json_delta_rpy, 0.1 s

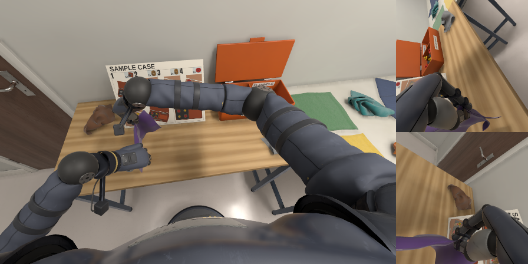R 490 179 1058, 17 -8 -98, 45 89 1, 0, tips 15 39 124, 25 49 125, 6 49 126, -10 43 56, -22 42 51. L 346 165 995, 36 16 -92, -20 98 10, 0, tips 14 -38 125, 24 -46 124, 6 -49 126, -10 -43 56, -22 -41 51. Base. Head -8 58. Camera 118 -9 1525, 52 -7 -85, -14 -99 0

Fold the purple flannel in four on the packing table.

{"right": {"position": {"x": -4.7, "y": 7.6, "z": -6.3}, "rotation": {"roll": 0.1, "pitch": 1.2, "yaw": 3.2}}, "left": {"position": {"x": -7.9, "y": 9.3, "z": 1.9}, "rotation": {"roll": -0.9, "pitch": 2.8, "yaw": -1.2}}}
